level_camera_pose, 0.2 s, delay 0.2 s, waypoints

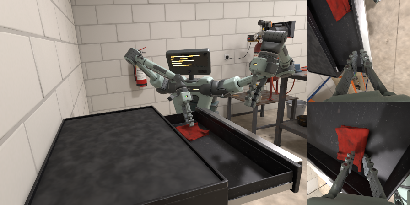R 158 406 969, 14 87 -48, -25 50 83, 26. L 356 237 738, -33 94 -9, 90 34 26, 10. Camera 1291, -2 28 96, 100 7 0
R539602492514587452475550583026 L589559434467594491590534526010

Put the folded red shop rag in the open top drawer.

R537594495514587452475550583014 L589559435467594490591534526009
